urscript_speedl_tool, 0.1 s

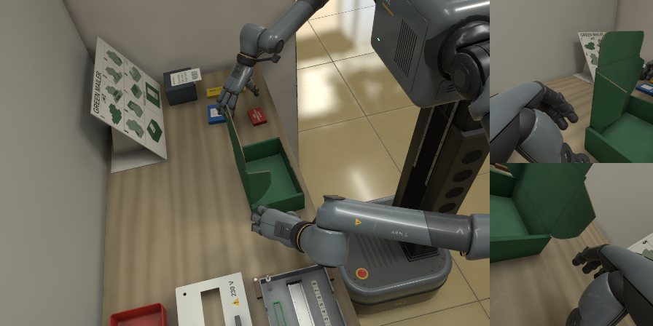R -111 861 979, -1 100 -2, -68 -2 -73, 96, tips 17 -24 117, 30 115 118, 6 116 119, -19 116 116. L -19 823 525, -1 77 64, 97 16 -18, 44, tips 17 -17 124, 26 -76 125, 6 -77 125, -15 -78 121. Base. Camera 1776, -9 76 64, 99 12 0

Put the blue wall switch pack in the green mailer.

speedl(in_tool([-0.129, 0.022, 0.025, 0.06, -0.01, 0.70]), a=5) # right
rq_move(0) # right
set_thumb([0.004, 0.035, 0.022]) # right
set_index([-0.003, -0.033, 0.016]) # right
set_middle([0.000, -0.023, 0.006]) # right
set_ring([0.000, 0.000, 0.000]) # right
speedl(in_tool([-0.006, 0.027, 0.007, -0.27, -0.49, 0.42]), a=5) # left
rq_move(175) # left
set_thumb([0.000, 0.000, 0.000]) # left
set_index([0.000, 0.000, 0.000]) # left
set_middle([0.000, 0.016, -0.004]) # left
set_ring([0.000, 0.000, 0.000]) # left
set_base([0.000, 0.000, 0.00])
